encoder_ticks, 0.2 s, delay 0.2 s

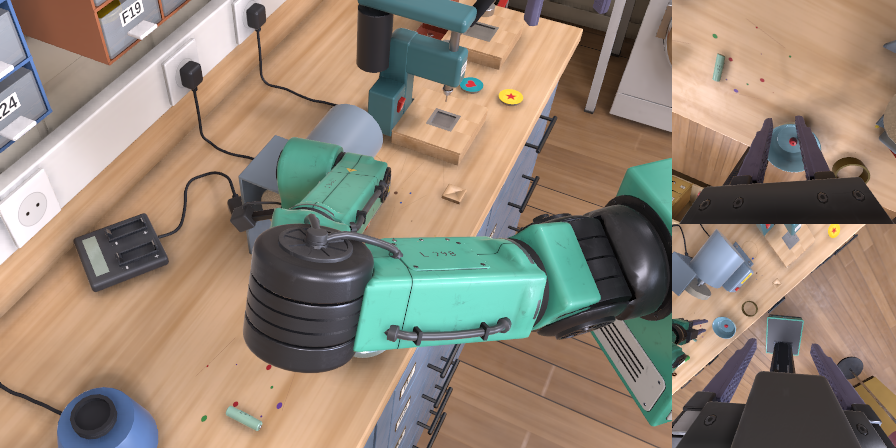R joints 146 5 -102 73 145 -102 68, 389 34 413, 0 0 -100, 0 -100 0, 80. L joints 21 111 -41 135 93 -70 -72, 298 380 77, -11 5 -99, 96 -26 -12, 32. Torso joints 795. Camera -245 511 866, 64 -19 -75, -29 -96 0
3709,2104,890,2875,3698,890,2818,80,2292,3315,1579,3588,3104,1250,1226,32,795

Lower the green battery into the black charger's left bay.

3711,2107,890,2879,3698,891,2819,80,2292,3481,1356,3601,2882,1531,1049,32,795
